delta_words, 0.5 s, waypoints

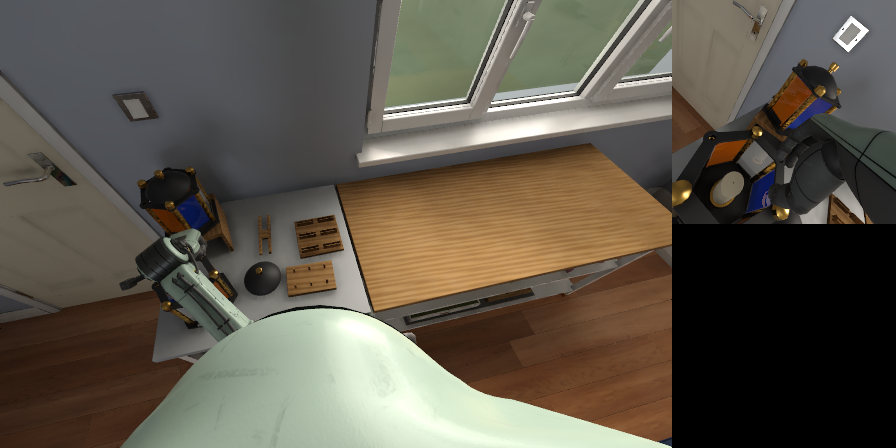R -405 712 357, 1 100 0, -39 0 92, 36, tips 19 29 149, 31 84 150, 8 84 150, -13 49 80. Base. Camera 1667, 0 82 57, 100 0 0

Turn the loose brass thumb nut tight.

R right 41 near 13 ccw 13 open 1t500500500i500500500m500500500r500500500
